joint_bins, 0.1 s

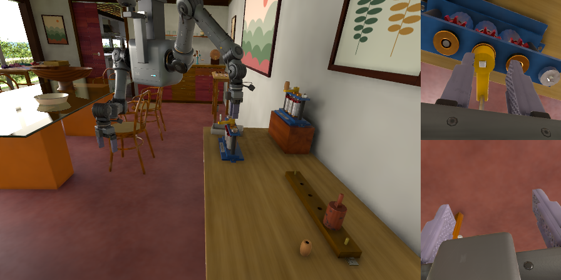R joints 21 -10 -40 84 21 -108 20, 461 42 783, 0 0 -100, 0 -100 0, 94. L joints 148 22 102 119 31 28 67, 163 634 995, 0 1 -100, 78 62 0, 39. Torso joints 375. Base. Camera 1135 1007 1303, -82 -42 -40, -47 88 4

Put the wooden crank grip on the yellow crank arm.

128 128 128 128 128 128 128 255 125 133 129 118 131 131 101 118 128 128 128 128
